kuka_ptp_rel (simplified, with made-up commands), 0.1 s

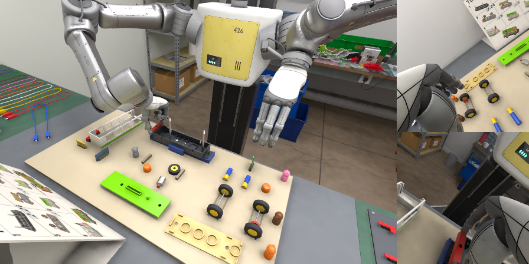R joints 88 46 -102 95 -50 81 54, 449 -112 65, -3 1 -100, -100 4 3, 35, tips 13 15 134, 17 83 135, 7 48 68, -11 46 60. L joints 123 89 -114 134 -106 58 -106, 472 257 216, 0 0 -100, -100 0 0, 104, tips 9 10 133, 25 -112 135, 6 -113 135, -11 -113 131. Torso joints 651. Base. Camera 943 293 505, -73 -35 -59, -47 88 6

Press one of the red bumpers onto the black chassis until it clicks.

R: PTP_REL {A1 -0.31, A2 -0.15, A3 -0.11, A4 -0.05, A5 -0.25, A6 -0.28, A7 -0.04}
R: GRIP(19.2)
